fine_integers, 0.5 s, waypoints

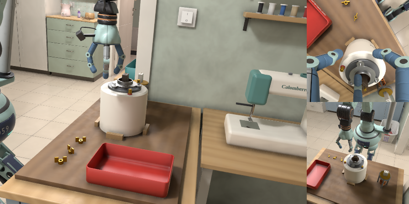R 446 -5 252, 0 -1 -100, -38 92 -1, 66, tips 0 -41 147, 35 21 147, -35 20 146. Base. Camera 760 -838 494, -16 92 -36, 97 21 10
44589,-481,25228,-6107,30810,-138,6574,0,-4101,14658,3533,2055,14665,-3528,2035,14635,0,0,0

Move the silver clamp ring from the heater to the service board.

48854,7616,23324,-8454,30247,-67,6560,0,-4062,14655,3549,2085,14652,-3543,2034,14628,-22,1,4
